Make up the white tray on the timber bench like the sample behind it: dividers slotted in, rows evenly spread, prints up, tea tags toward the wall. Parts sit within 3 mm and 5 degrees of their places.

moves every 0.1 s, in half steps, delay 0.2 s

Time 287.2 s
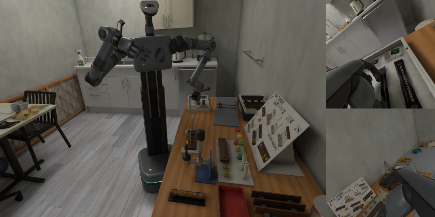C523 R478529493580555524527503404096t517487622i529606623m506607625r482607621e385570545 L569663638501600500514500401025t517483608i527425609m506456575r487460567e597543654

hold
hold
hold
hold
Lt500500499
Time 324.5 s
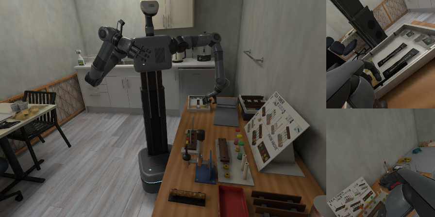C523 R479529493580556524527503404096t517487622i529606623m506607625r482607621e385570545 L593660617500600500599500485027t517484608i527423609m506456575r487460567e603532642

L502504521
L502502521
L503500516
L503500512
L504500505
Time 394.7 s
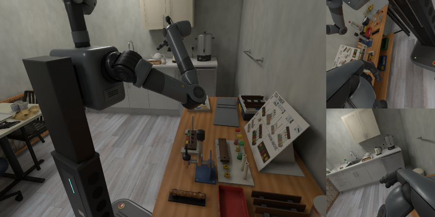C523 R502529537428556541551503586096t517487622i529606623m506607625r487542583e530570434 L412587561516594530441485580025t518482607i527425609m506456575r487460567e315550529

Rr500500495
R500498500t500503501i500497501m500497500
R500492500t500508502i499492501m500491500
R500486500t500512502i499489501m500488500
Rt500510501i499488500m500488500
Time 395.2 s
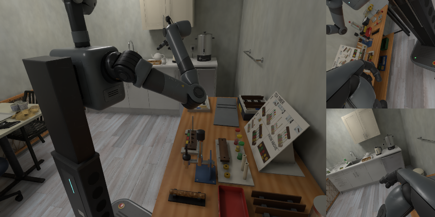C523 R502528537428556541551503586096t517490623i529602625m506603625r487540567e530570434 L412587561516594530441485580025t518482607i527425609m506456575r487460567e315550529

Rt500511500i499489500m500488500
Rt500509500i499489500m500488500
Rt500510500i499488500m500488500
Rt500510500i499489500m500488500
Rt500509500i499488500m500488500
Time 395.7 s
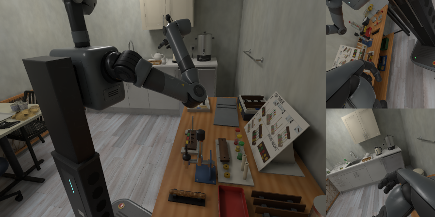C523 R502527537428556541551503586060t517507624i527583625m506583625r487540567e531569435 L412587561516594530441485580025t518482607i527425609m506456575r487460567e315550529

Rt500509500i499488500m500488500
Rt500509500i499487500m500488500
Rt500510500i499494500m500495500
Rt500511500i500495500m500495500
Rt500502499i500497499m500498499
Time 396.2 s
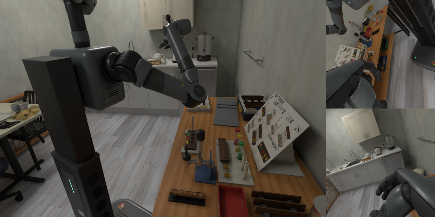C523 R502527537428556541551503586028t517521624i525565625m506566625r487540567e531569435 L412587561516594530441485580025t518482607i527425609m506456575r487460567e315550529

Rt501511497i499492498m500491498r500500498
Rt500504500i500499500m500498500r500500499
R504502498t500509498i500497499m500497499r500500499
R514508496499500498500t502520493i499492497m500492496r500500498
R527516491498498494500t500499500i500501500m500501500r500500501
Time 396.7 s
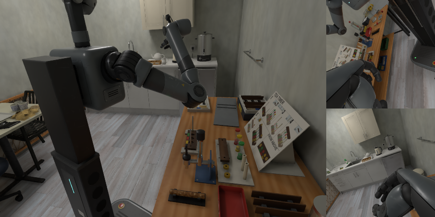C523 R503527537428556541551503586012t517532623i525560624m506561624r487540566e530569435 L412587561516594530441485580025t518482607i527425609m506456575r487460567e315550529

R542524486496496491500t499493503i500505502m500504502
R555534481495496489500
R566542472495494489500e498502460
R576548463496492486500t500499500i500501500e498500451
R583552454497490484500e497500447
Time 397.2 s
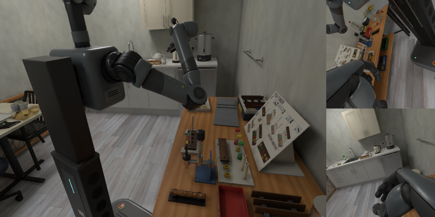C523 R515535532431562536548502588014t517531624i525562625m506562624r487540567e530570428 L412587561516594530441485580025t518482607i527425609m506456575r487460567e315550529

R589556443497490482500e495498443
R593556432498488481500e493494438
R593556421499484478500e491488434
R592554411501482478500e491484432
R590548401505480476500e489480433
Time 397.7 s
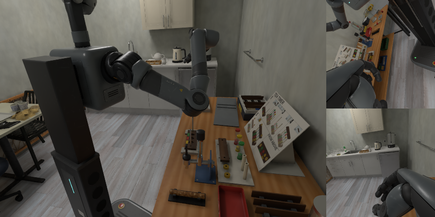C523 R539551516439574528538496592014t517531623i525562625m506562624r487540567e528569412 L412587561516594530441485580025t518482607i527425609m506456575r487460567e315550529

R586540391508478473500e486476432
R582532387511478469500e486468432
R577522385513478469500e485464435
R570512383514476468500e486458441
R563506382516476465500e483456444
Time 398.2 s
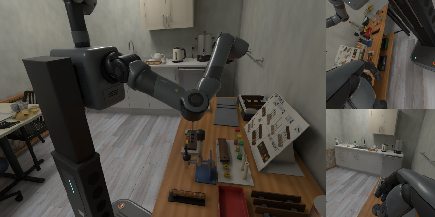C523 R563561486453585525517481597014t517531623i525562625m506562624r487540567e524562394 L412587561516594530441485580025t518482607i527425609m506456575r487460567e315550529

R559502379515476463500e482454449
R554500377512476462500e485452454
R548498377512476462500e485450459
R541492382511476465500e486452467
R533486390511476465500e488450472
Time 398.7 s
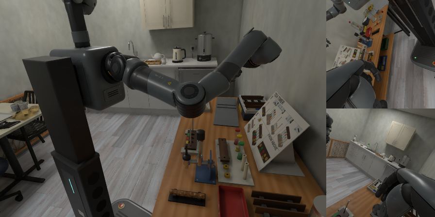C523 R579562453478593530487467593014t517531623i525562625m506562624r487540567e519551380 L412587561516594530441485580025t518482607i527425609m506456575r487460567e315550529

R527482399511476465500e491454478
R521480413512476467500e493454483
R518476425511478469500e495458489
R514474435512480471500e493460490
R510476448511482474500e494466492
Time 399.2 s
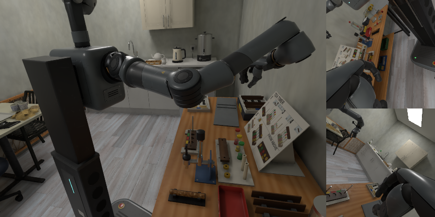C523 R586557427500592539458465584014t517531623i525562625m506562624r487540567e516539375 L412587561516594530441485580025t518482607i527425609m506456575r487460567e315550529

R506478458509484476500e498474494
R506480469509488481500e497480499
R503484477507490486500e497480499
R503488486504494490500e499486498
R501494491501496493500e499492498
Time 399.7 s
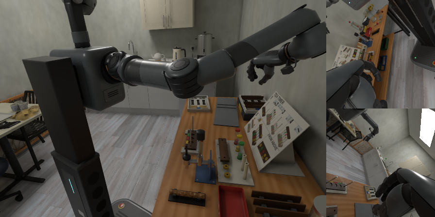C523 R589551417512587548440468574014t517531623i525562625m506562624r487540567e515532373 L412587561516594530441485580025t518482607i527425609m506456575r487460567e315550529

hold
hold
hold
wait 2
R500502500 L500504500
R500512500e501512502 L500512500e500512500
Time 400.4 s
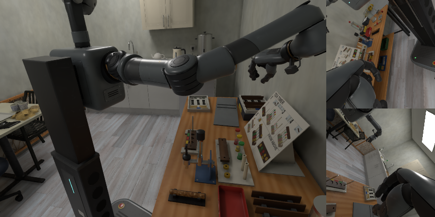C523 R589550416514586549438469572014t517531623i525562625m506562624r487540567e515531373 L412587561516594530441485580025t518482607i527425609m506456575r487460567e315550529

R500526500e500528500 L500526500e500528500
R500540500e500540500 L500538500e500540500
R500550500e500546500 L500548500e499544498
R500552500e500548500 L500552500e499544498
R500544500e500544500 L500546500e499542498
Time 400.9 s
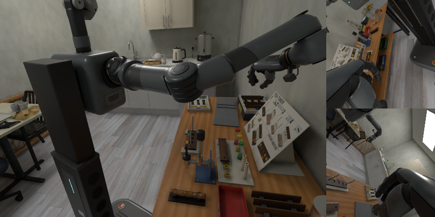C523 R589560416514586549438469572014t517531623i525562625m506562624r487540567e515539373 L412597561516594530442485580025t518482607i527425609m506456575r487460567e315558529

R500540500e500540500 L500542500e500540500
R500540500e500540500 L500540500e500540500
R500538500e500538500 L500538500e500540500
R500538500e500538500 L500536500e500538500
R500538500e500538500 L500536500e500538500
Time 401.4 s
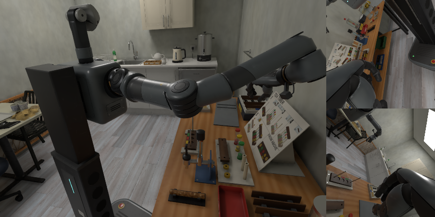C523 R589571416514586549438469572014t517531623i525562625m506562624r487540567e515550373 L412608561516594530441485580025t518482607i527425609m506456575r487460567e315569529

R499536498e500538500 L500536500e500538500
R500536500e500536500 L500538500e500538500
R500536500e500538500 L500538500e500538500
R498536501e500536500 L500536500e500536500
R498530501e500534500 L500530500e500534500
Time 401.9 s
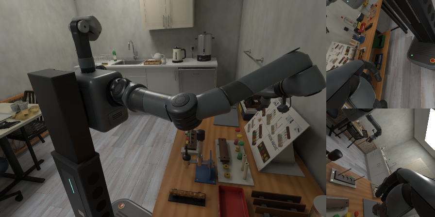C523 R589580416514586549438469572014t517531623i525562625m506562624r487540567e515560373 L412618561516594530441485580025t518482607i527425609m506456575r487460567e315579529

R500518500e501526502 L500518500e501530502
Le502516504
hold
hold
hold
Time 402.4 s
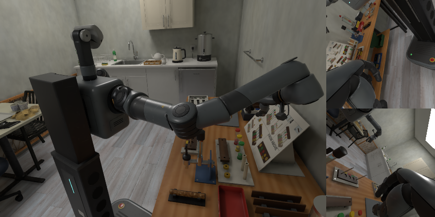C523 R589584416514586549438469572014t517531623i525562625m506562624r487540567e515566373 L412622561516594530441485580025t518482607i527425609m506456575r487460567e315585530

hold
R485512476497510499500
R471526447494520496500
R465544424491530493500e423556442
R469562418488538492500e416558447
R482580423487540495500e422568464
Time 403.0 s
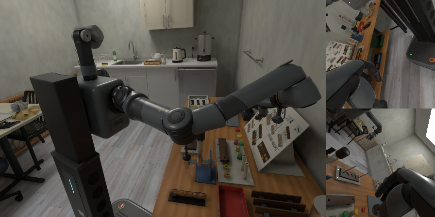C523 R586588409520587544445473579015t517531623i525562625m506562624r487540567e505573365 L412622561516594530441485580025t518482607i527425609m506456575r487460567e315585529

R496592434487540495500e432566479
R507600445487540495500e445570493 L501502502
R512604451486540497500e452564501
R515606459488538498500e460548502
R518606462488540498500
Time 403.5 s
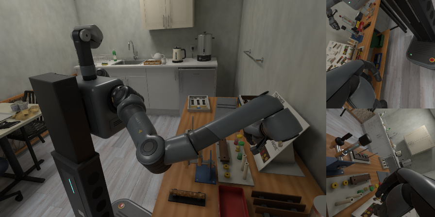C523 R584612389538590522477486596015t517531623i525562625m506562624r487540567e488591360 L412622561516594530442485580025t518482607i527425609m506456575r487460567e315585529

R520606465487540499500
R520600470487538499500
R516582476489532500500
R510558483494524501500
R505530491496514500500
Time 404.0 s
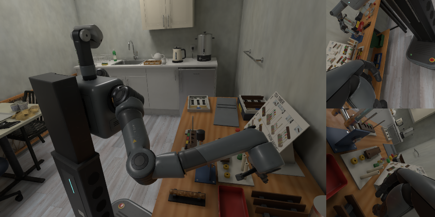C523 R589641379541591496514498599015t517531623i525562625m506562624r487540567e481599361 L412622561516594530441485580025t518482607i527425609m506456575r487460567e315585529

hold
hold
R529506503500496500500
R558516508500492500500
R566516511500492500500
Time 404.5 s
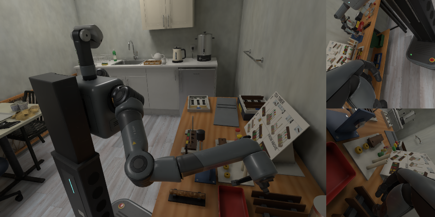C523 R591646377541591492519500598015t517531623i525562625m506562624r487540567e482600362 L411622561516594530441485580025t518482607i527425609m506456575r487460567e315585529

R552514510500494500500
R529504507
hold
hold
hold
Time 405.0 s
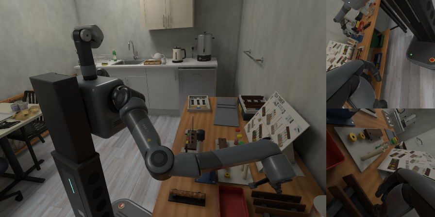C523 R602648380541591494515500599015t517531623i525562625m506562624r487540567e495600367 L412622561516594530441485580025t518482607i527425609m506456575r487460567e315585529

R502522499
R499542498499500498500e499508503
R499542498e500510504
R500532500
R500518500
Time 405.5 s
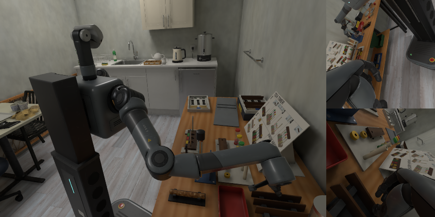C523 R602655379542590494515500599015t517531623i525562625m506562624r487540567e494601368 L412622561516594530441485580025t518482607i527425609m506456575r487460567e315585529

hold
hold
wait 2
Rt500503500i500497500m500498500
Rt500505500i500495500m500495500
Ri500495500
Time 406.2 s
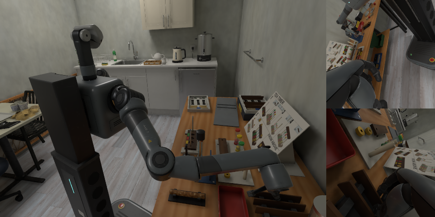C523 R602657379542590494515500599014t517532623i525562625m506562624r487540567e495602368 L412622561516594530441485580025t518482607i527425609m506456575r487460567e315585529

Rt500504500i499495500m500495500
Rt500504500i499495500m500495500
Rt500504500i499494500m500495500
Rt500504499i500497499m500499499
R500500500t502514495i499493497m500495497r500500498
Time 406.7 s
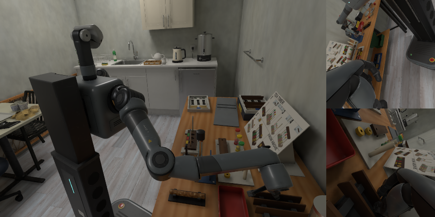C523 R602657379542590494515500599002t517536624i524556626m506555625r487540567e495602368 L412622561516594530441485580025t518482607i527425609m506456575r487460567e315585529

Rt503523490i499489494m500491494r500500497
Rt503525489i499487494m500489494
Ri499485494m500488494r500500497
Rr500500497
R500498500r500500497
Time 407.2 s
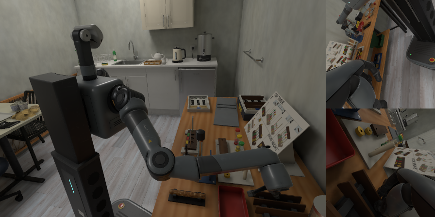C523 R602657379542590494515500599000t517539623i524555625m506554624r487540563e495602368 L412622561516594530441485580025t518482607i527425609m506456575r487460567e315585529

R500482500r500500497
R500464500
R499444503r500501497
R504426509
R510406524
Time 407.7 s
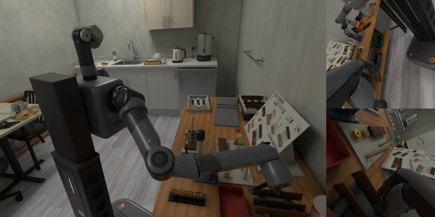C523 R602650379542590494515500599000t516539623i524555625m506554624r487541559e494600367 L412622561516594530441485580025t518482607i527425609m506456575r487460567e315585529

R517392540501498502500r500501499
R518388551499498503500e525454493
R515388556499498503500e529452496
R510390563e527460502
R503394568501498502500e526462504
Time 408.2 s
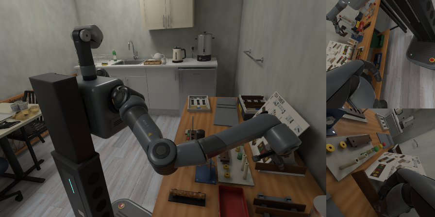C523 R607619391541591494514501599000t516539623i524555625m506554624r487542557e499590365 L412622561516594530441485580025t518482607i527425609m506456575r487460567e315585529

R498400577501496502500e525464507
R492408584501496502500e528464510
R490416593501496502500e530466513
R489426601501496502500e534466518
R500436607501496502500e539458525
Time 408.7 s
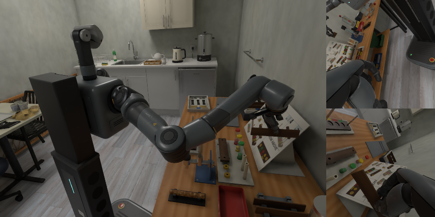C523 R605594414540592495511501599000t516539623i524555625m506554624r487542557e507580367 L412622561516594530441485580025t518482607i527425609m506456575r487460567e315585529

R512448604502496504500 L500500500
R521462585
R524474557503498501500
R515486526502498499500
R505494507
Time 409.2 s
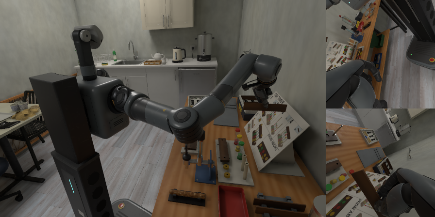C523 R609583435538592496509500600000t516539623i524555625m506554624r487542557e517568375 L412622561516594530441485580025t518482607i527425609m506456575r487460567e315585529

hold
hold
B501500501
B505500507
B512500520
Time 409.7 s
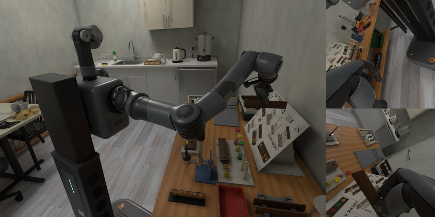C523 R610583436538592497508500600000t516539623i524555625m506554624r487542557e518568376 L412622561516594530441485580025t518482607i527425609m506456575r487460567e315585529

R502500504 B521501535
R502500510 B530501549
L499504507 B538502558
R500502511 B543503565
B547503572
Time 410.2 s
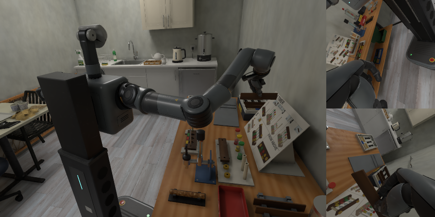C523 R615582474539592503495499600000t516539623i524555625m506554624r487542557e533568402 L402622571512594532431484571025t518482607i527425609m506456575r487460567e311585527

B549503574
B549504574
R498498501 B548504574
B545503568
B541503558
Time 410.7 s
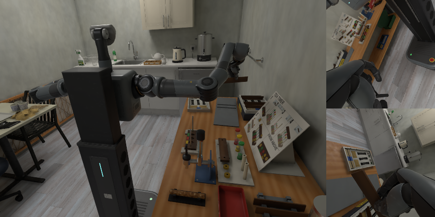C523 R609583561536592514465500594000t516539623i524555625m506554624r487542557e551568461 L376622589501594534413485547025t518482607i527425609m506456575r487460567e303585519

B534502550
R501498493 B527502540
B518501526
B510501513
R504498490t505524490m500489495r500501499 L503498497
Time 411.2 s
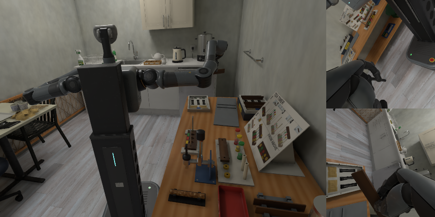C523 R596583602534592519451500587000t516539623i524555625m506554624r487542557e554568501 L362622595497594533407485533025t518482607i527425609m506456575r487460567e300585514

hold
hold
hold
hold
hold
